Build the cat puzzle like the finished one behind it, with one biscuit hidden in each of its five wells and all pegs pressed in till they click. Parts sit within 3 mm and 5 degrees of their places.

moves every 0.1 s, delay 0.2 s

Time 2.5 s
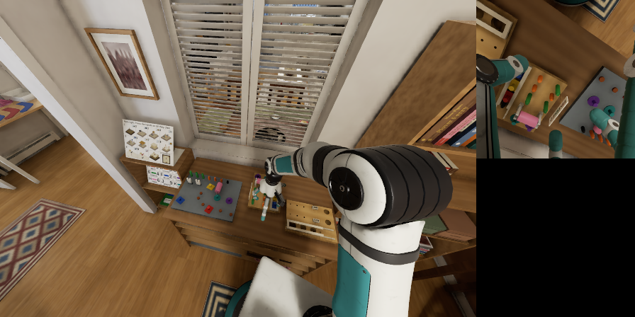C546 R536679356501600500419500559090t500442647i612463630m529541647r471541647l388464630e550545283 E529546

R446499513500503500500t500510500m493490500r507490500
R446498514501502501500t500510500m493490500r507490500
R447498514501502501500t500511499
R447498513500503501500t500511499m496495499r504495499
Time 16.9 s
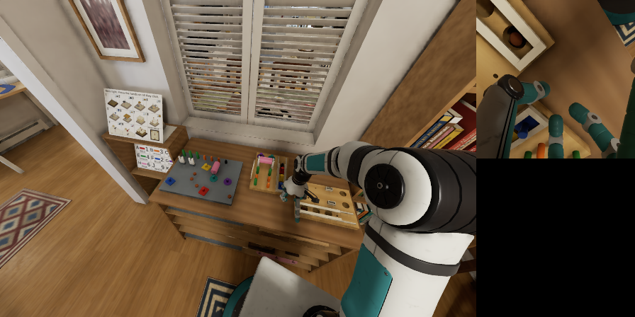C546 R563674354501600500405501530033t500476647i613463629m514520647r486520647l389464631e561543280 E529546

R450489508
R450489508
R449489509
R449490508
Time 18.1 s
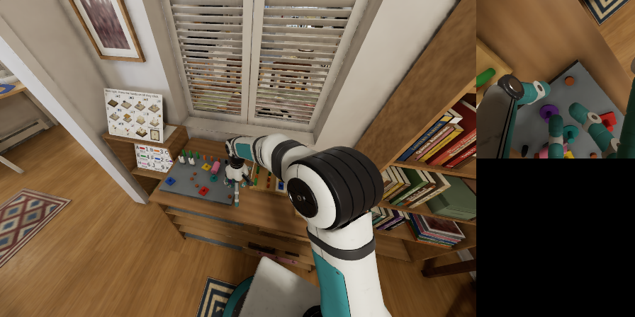C546 R497665365501600500405501530033t500476647i613463629m514520647r486520647l389464631e536550286 E529546

R491536501
R497525500
R500512499
hold
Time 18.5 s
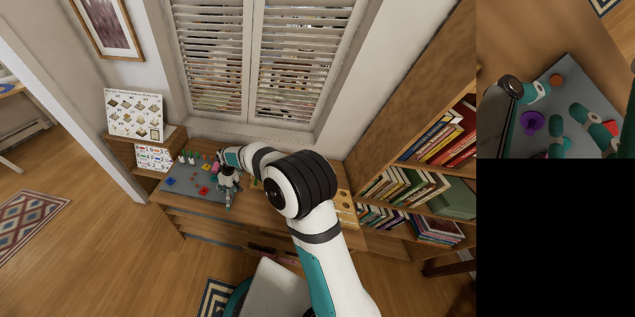C546 R490680367501600499405501530033t500476647i613463629m514520647r486520647l389464631e529558293 E529546

hold
hold
hold
R501507498
R501514498
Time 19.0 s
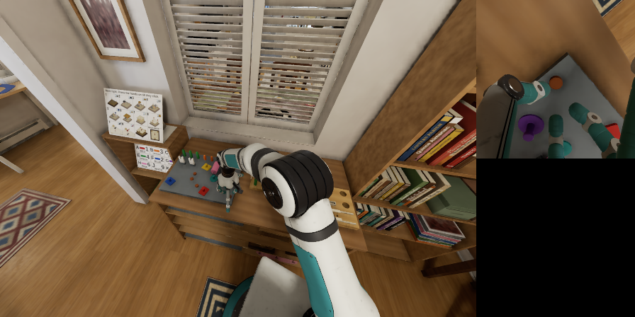C546 R489681367500600500405500530033t500476647i613463629m514520647r486520647l389464631e528560294 E529546

R501522498
R501527498501500500500
R501524498
R501515499
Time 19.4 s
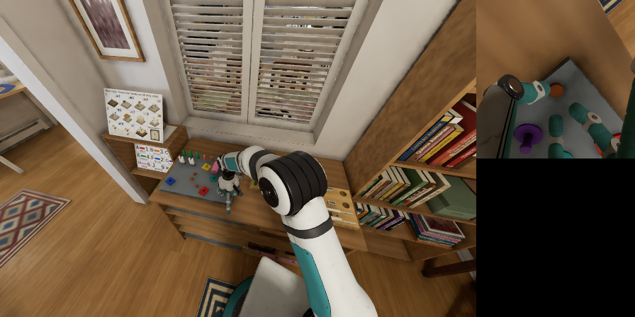C546 R489687367500600500405500530033t500476647i613463629m514520647r486520647l389464631e527562296 E529546

R501506499
hold
hold
hold
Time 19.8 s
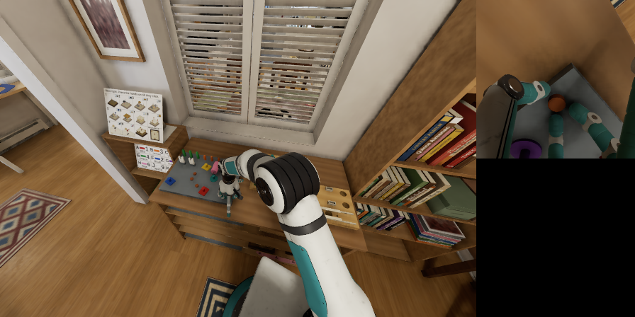C546 R490694366500600500405500530033t500476647i613463629m514520647r486520647l389464631e526565298 E529546

Rt500504500m498497500r502497500
Rt500508500m496494500r504494500
Rt500511500m494492500r506491500
Rt500506500m497495500r503495500
R500501499t500501499m496495499r503495499
Rt500505497m498497498r502497498l498500498
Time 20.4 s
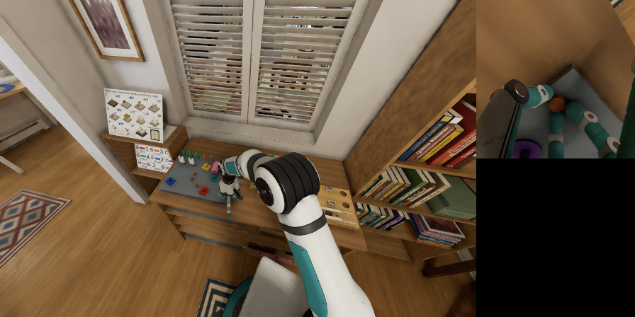C546 R490694366500600500405500530021t500482648i613463629m511515647r489515647l389464631e526565298 E529546

Rt500509496i496501504m497496497r504495497l501500500
Rt500511495i494502505m497496497r504496497l505502504
Rt500510495i494502505r504496497l506502505
Ri494502505l505502504
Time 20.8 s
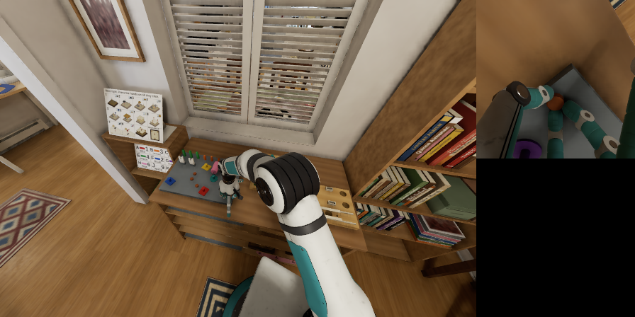C546 R490694366500600500405500530017t500483648i612463629m510513647r490512647l390464632e526565298 E529546

Ri494502505l503501502
Ri494502505
Ri494502504
R499495500i494502504r502496498l498499499
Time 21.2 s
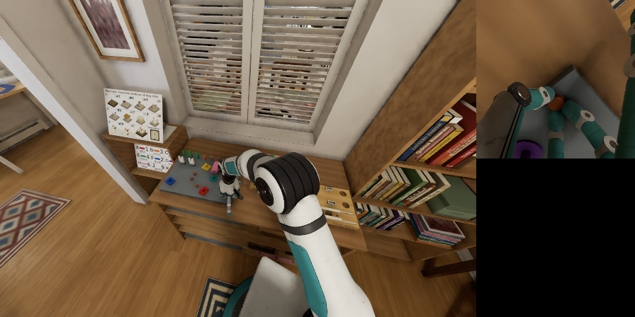C546 R490694366501600500405501530015t500484647i605466636m510512646r491512646l400468640e526565298 E529546

R499486500
R501472499i495502503m496496497r503495497
R505457497
R512448496
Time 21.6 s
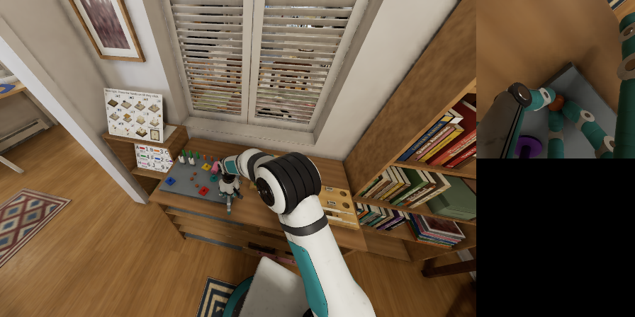C546 R490691366500600500405500530015t500486646i598468641m509513646r491513647l402468641e526564297 E529546

R519448495t500506497i497501501
R529454494
R539464491i497501501m497495498
R547475490i497501501
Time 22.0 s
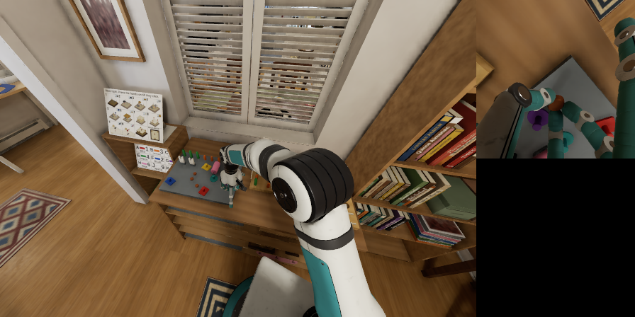C546 R493674366500600501405500530014t500486646i594470643m509513646r491512647l400467640e533553289 E529546

R552487489
R555498488
R555506488
R555511489
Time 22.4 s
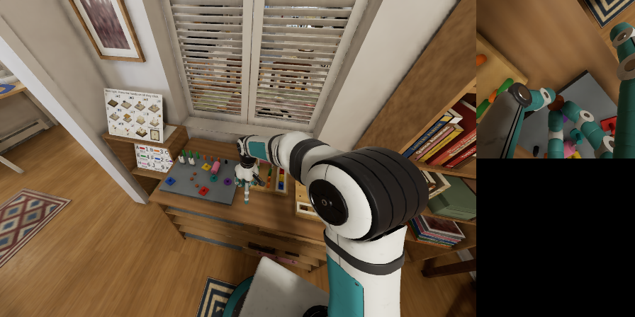C546 R513659362500600501405499530014t500486646i590471645m509513647r491512646l400467640e543544280 E529546

R554513489
R554514489
R554514488
R554515488
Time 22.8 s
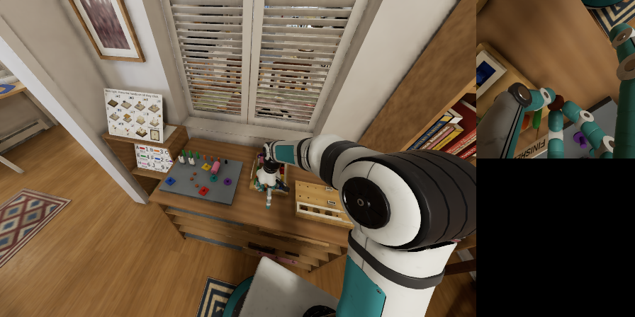C546 R537663358500600500405499530014t500486646i589471645m509513647r491512646l400467640e551541276 E529546

R554515488
R554515488
R554514488
R554514489
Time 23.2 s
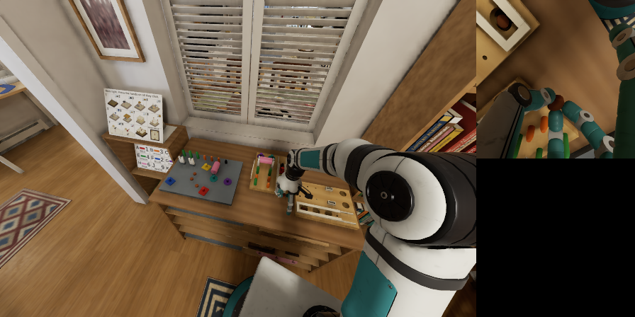C546 R560669354499600500405499530014t500486646i589471645m509513647r491512646l400467640e559541276 E529546

R554514489
R553514489
R553514489
R544515490
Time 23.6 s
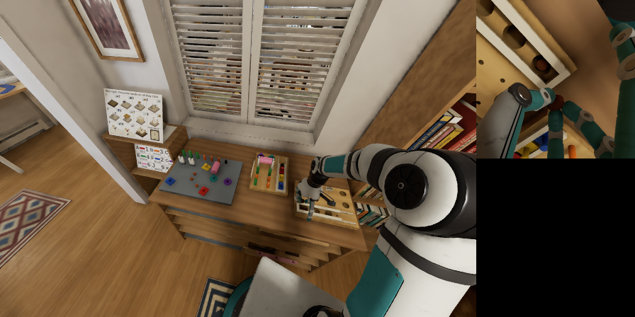C546 R584675350499600500405499530014t500486646i589471645m509513647r491512646l400467640e568542278 E529546

R529515493
R514512497
R505506498
Rm496495496
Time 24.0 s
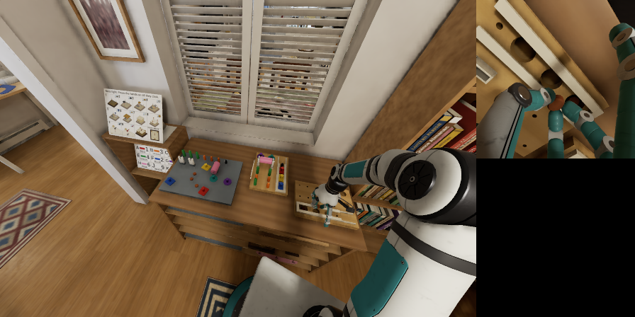C546 R601681346499600500405499530014t500486646i589471645m509513647r491512646l400467640e576546281 E529546

hold
hold
hold
R499508499
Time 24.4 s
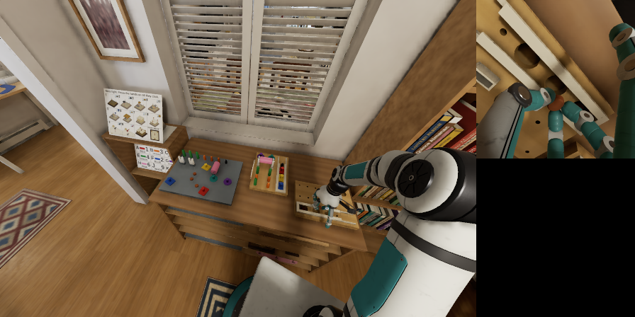C546 R603683346500600500405500530014t500486647i589471645m509512646r491512646l400467640e577546282 E529546

R499516499
R500518499
R501515500t500504498m498496498r503497498
R500509499t500501499m499499499r501499499
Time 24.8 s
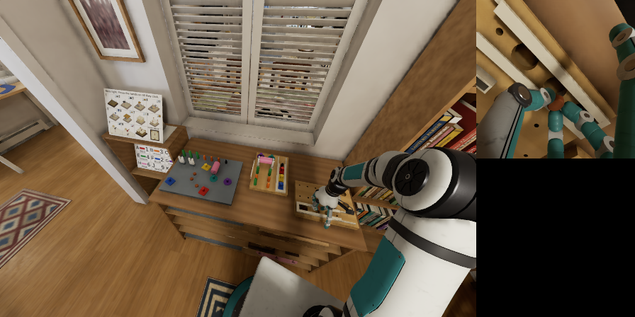C546 R603685346500600500405500530014t500486647i589471645m509512646r491512646l400467640e577548284 E529546

Rt500499500m500501500r499500500
Rm500501500r499501500
Rm500501500
Rt500499500m501501500r499501500
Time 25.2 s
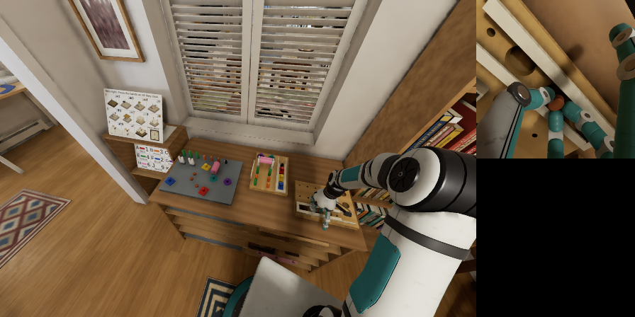C546 R603690346500600500405500530016t500484647i589471645m509513646r491513647l400467640e578550286 E529546

Rt500497500i502499499m502502500r498503500l499500499
Rt500492500i509497495m504505500r496506500l495499496
Ri513496493r495507500l492497494
Rt500496499i513496492r495507500l490497492
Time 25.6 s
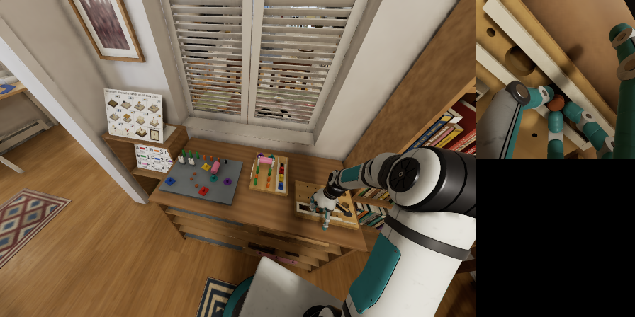C546 R603690346500600500405500530019t500482647i590471645m510515646r490514646l400467640e578550286 E529546

Ri511496492l492497493
Ri510497492r498502501
Rr501499501l496499496
Rt500500501i505498496r501498501
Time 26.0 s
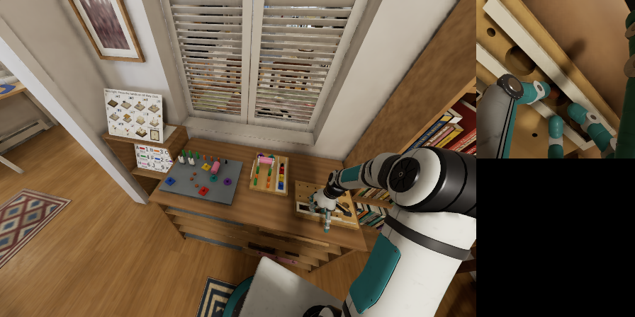C546 R603690346500600500405500530032t500476646i604466636m513519646r485521646l391465633e578550286 E529546

hold
Ri502499498r501498500
Rr501498500
R500501499500500501500t500498500m501501500r500501500
R498501500502500506500t500495499m503504500r497504500
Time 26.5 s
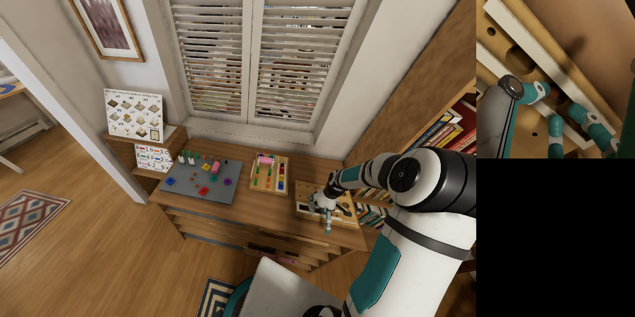C546 R603690346500600501405500530032t500476647i612464630m514519646r486520647l391465633e578549286 E529546

R496500501504500512500t500493499m504506500r495507500
R494498502505500516500t500495500m504505500
R494497503506500517500r498503500
R494500504506500517500
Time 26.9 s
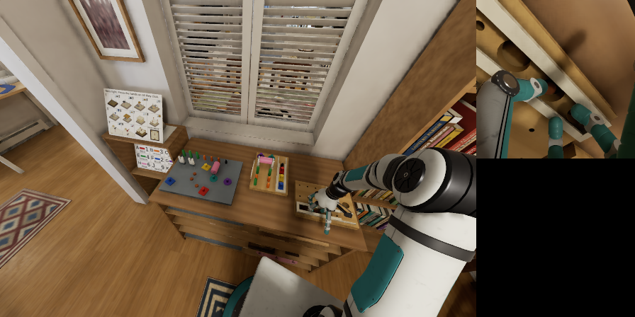C546 R601689347488599504405488530042t500471646i613463629m516523646r483523647l391465633e580550286 E529546

R494503503505500516500
R496507501503500510500
R499510499
R499508498
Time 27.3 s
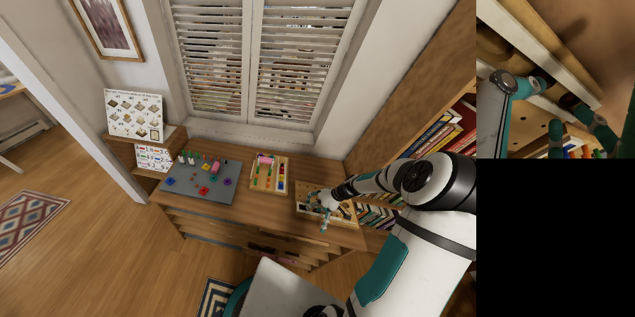C546 R597689349466593511411464528046t500469647i613463629m518525646r482525647l391465633e586553286 E529546

R498503497
R497501496t500498501
R498500496
R499495497t500497501
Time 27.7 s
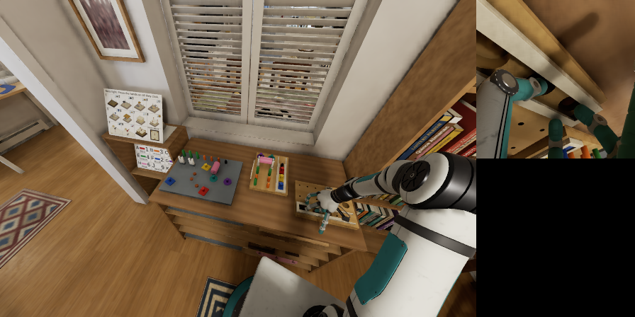C546 R597692348465593511412463528045t500471646i613463629m518525646r482525647l391465633e588554288 E529546

R500489498
R500485499t500499500
R500485499t500501500
R500491499
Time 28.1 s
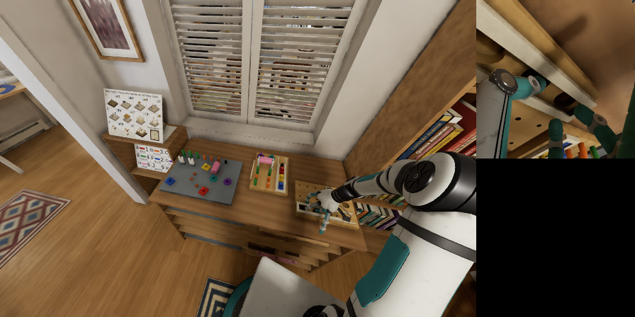C546 R596688348465593511411463528047t500468647i613463629m518525646r482525647l391465633e587552286 E529546

hold
hold
hold
R497492500
R492484503500500499500t500503500m499499500r501499500
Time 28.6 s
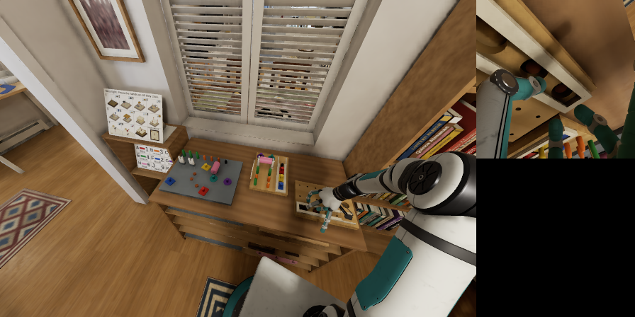C546 R596685348465593511412463528046t500469647i613463629m518525646r482525647l391465633e585550284 E529546

R478479511500499497500t500506500m497496500r503496500
R465478519499499496500
R456481524499499495500m497496500r503496500
R454486525499499495500t500503499i500500501m499499500r501498500
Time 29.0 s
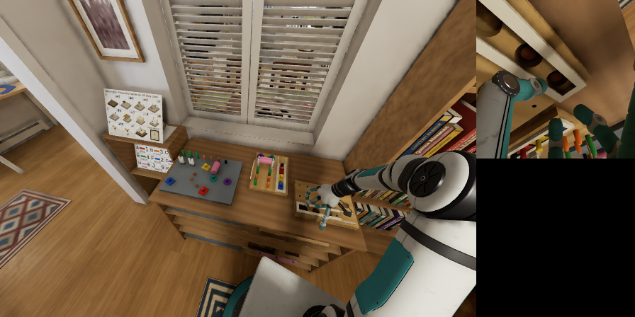C546 R592679350466594511411465528042t500472647i613463629m517524646r483524647l391465633e581547282 E529546

R453489525499499494500t500506497i498501502m498497498r503496498l498499498
R453490526499499494500t500500499i500500501m499499500r501499500l496499496
R453490526499499495500t500498501
R453490526498498495500
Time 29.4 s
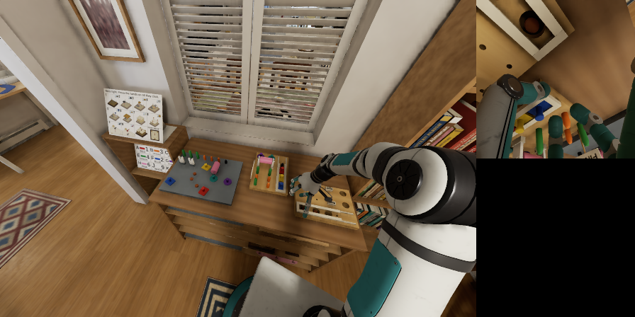C546 R575673359473596509408472527034t500476646i613463629m515521646r485521647l391465633e570545282 E529546

R453490525498498495500
R453490525499499495500
R453490525499499494500
R453490526499499494500
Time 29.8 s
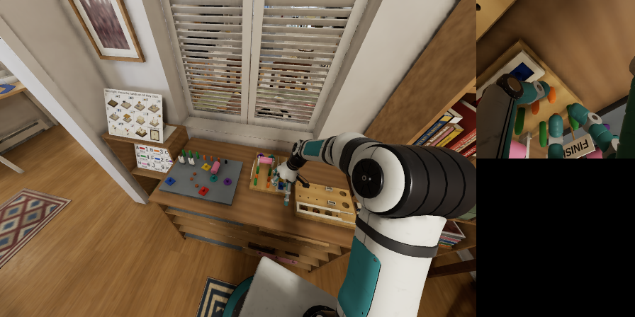C546 R552668372483598505405482525033t500476647i613463629m514520646r486520647l391465633e560547287 E529546

R453490526499499495500
R454490525499499495500
R454491525498498495500
R456492523498498495500
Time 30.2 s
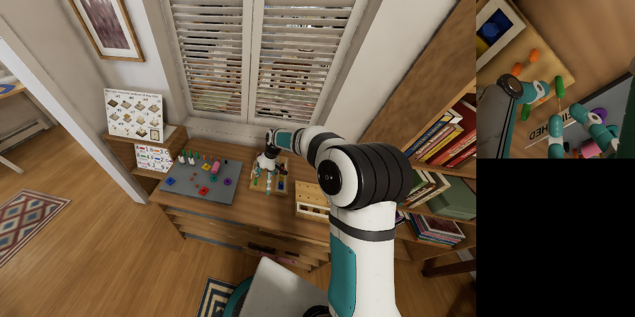C546 R532663383492600503403491524033t500475647i613463629m514520646r486520647l391465633e550552293 E529546

R467498517499499496500
R480504510500500498500
R492505504
hold
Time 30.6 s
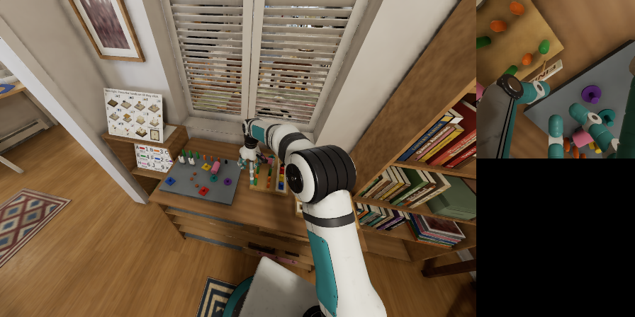C546 R514660393500600500403500522033t500475647i613463629m514520646r486520647l391465633e540562301 E529546

hold
hold
B500501501
B501507507
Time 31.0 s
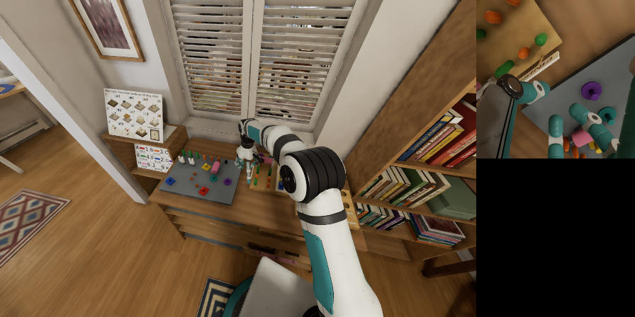C546 R512662394500600500403500523033t500475647i613463629m514520646r486520647l391465633e539564302 E529546

B502519518
B502533530
B502545540
B502552546
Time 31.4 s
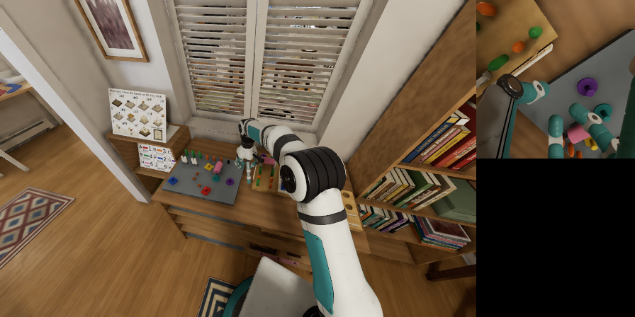C546 R511661395499600500403499523033t500475647i613463629m514520646r486520647l391465633e537565303 E529546

B503555549
B503553548
B502547544
B501537536
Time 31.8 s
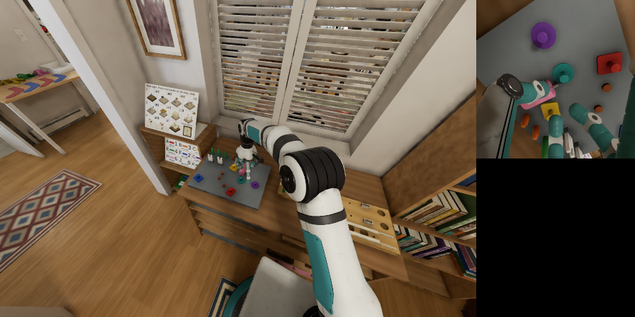C546 R511662394500600500403500523033t500475647i613463629m514520646r486520647l391465633e539564302 E529546

B501525524
B501512511
hold
hold
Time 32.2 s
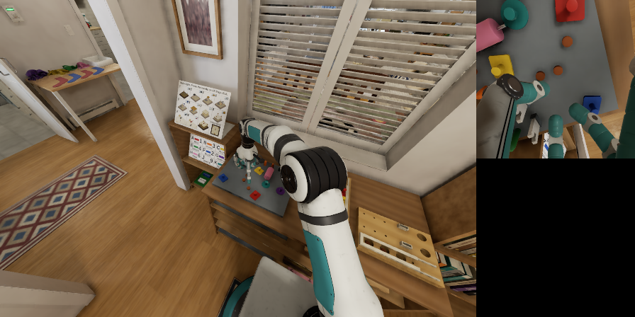C546 R513661394500600500403500523033t500476647i613463629m514520646r486520647l391465633e541563301 E529546

hold
hold
hold
hold
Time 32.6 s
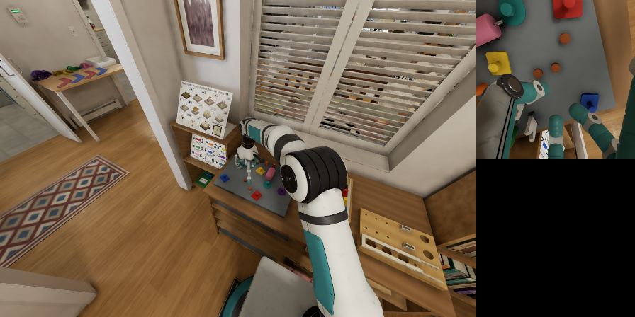C546 R512661394500600500403500523033t500475647i613463629m514520646r486520647l391465633e539564302 E529546

hold
R501509499
R501520499
R501534499
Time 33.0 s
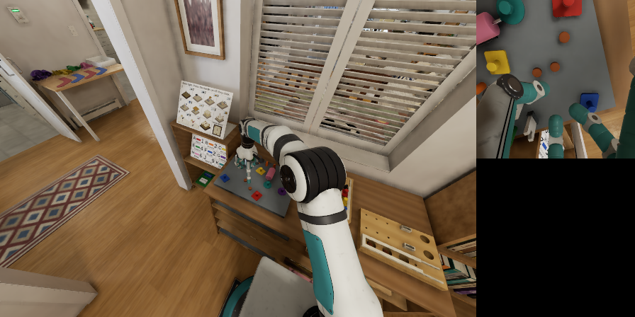C546 R512662394500600500403500523033t500475647i613463629m514520646r486520647l391465633e539564302 E529546

R501543500
R501538499
R500526499
R500512499
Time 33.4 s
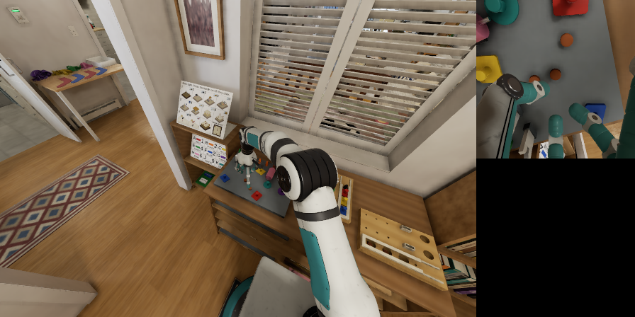C546 R512675395500600500403500523033t500475647i613463629m514520646r486520647l391465633e538569306 E529546

hold
hold
R501500498
hold
R500501499
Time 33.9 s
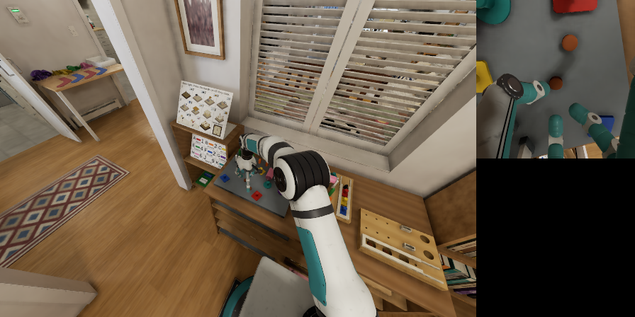C546 R512682395500600500403500523033t500475647i613463629m514520646r486520647l391465633e537572308 E529546

R500506499
R501513498
R501522498
R501527498
R500523499
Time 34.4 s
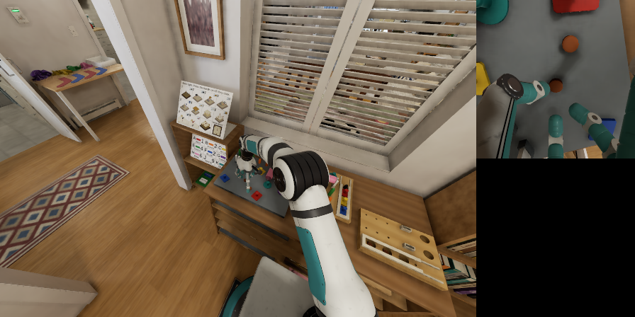C546 R512684395500600500403500523033t500475647i613463629m514520646r486520647l391465633e537573309 E529546

R500514499
R501506499
R501502498
hold
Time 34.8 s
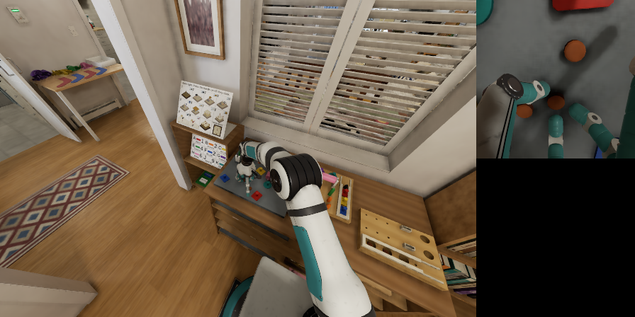C546 R512694394500600500403500523033t500475647i613463629m514520646r486520647l391465633e537578311 E529546

hold
Rt500503500m498497500r502497500
Rt500507500m496495500r504494500
Rt500510500m495492500r506492500
Rt500505500m494492500r503496500
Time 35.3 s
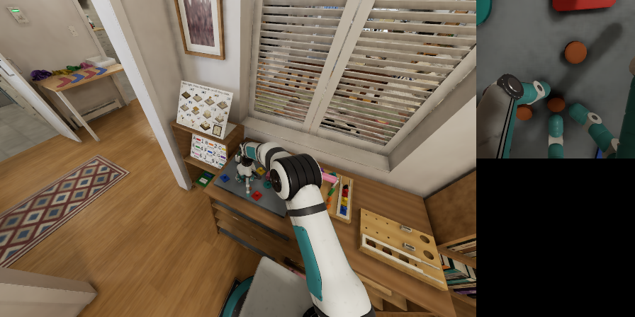C546 R512694394500600500403500523032t500476647i613463629m514520646r486519647l391465633e537578311 E529546

Rt500505500m497496500r503495500
Rt500503498m499499498r502498498
Rt500507496i496501503m498497497r504496497l499499499
Rt500507495i494502505m497496496r504495496l503500502
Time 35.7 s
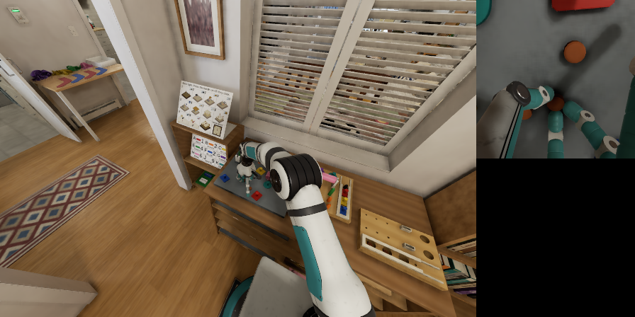C546 R512694394500600500403500523018t500483647i613463629m510514648r490514647l391465633e537578311 E529546

Ri494502505m496495497l505501504
Rt500506497i494502505l506502505
Ri494502505l504501503
Ri494502504l502501502
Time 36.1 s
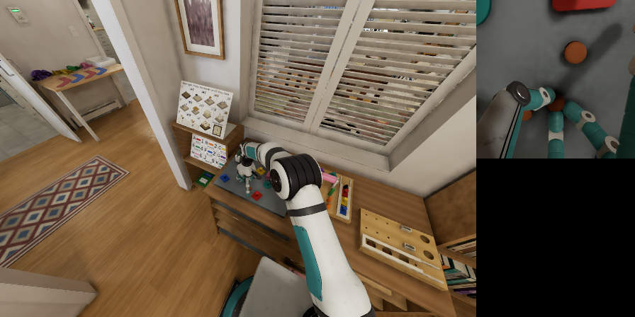C546 R512694394500600500403500523016t500485646i608465633m510514646r491513646l394465635e537578311 E529546

Ri494502504m497496498
R500495499i494502504l501501501
R501487499i493502504
R505474497i493502504
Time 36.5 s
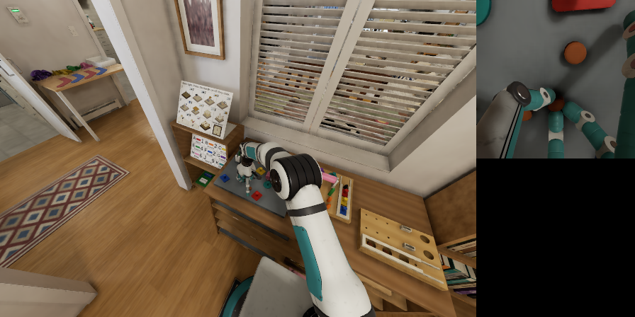C546 R512694394500600500403500523015t500486646i600467639m509513646r491513646l400467640e537578311 E529546

R513462493500501499500i494502503
R522457488i495502503
R532462482500501500500
R539469479
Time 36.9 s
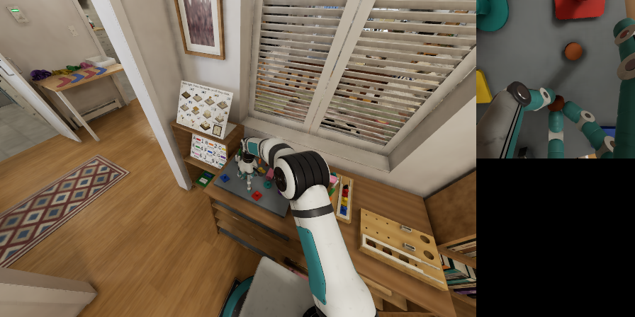C546 R515684393500600500403500523015t500486646i593470643m510513646r491513646l400468640e539571307 E529546

R543476477499501500500
R545482476
R547486475500501500500
R548488474500502500500
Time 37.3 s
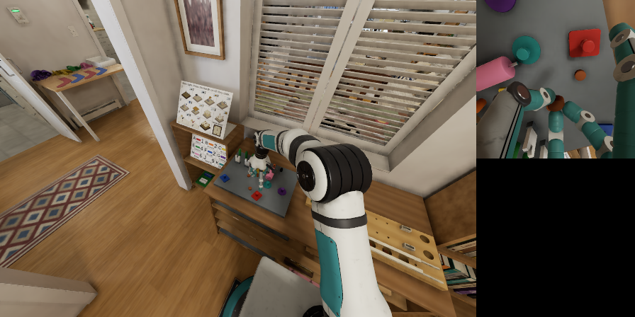C546 R530670385500600500403500524015t500486646i590471645m509513646r491513646l400468640e547557298 E529546

R548490474
R548493475500501499500
R548495475500501499500
R548496474
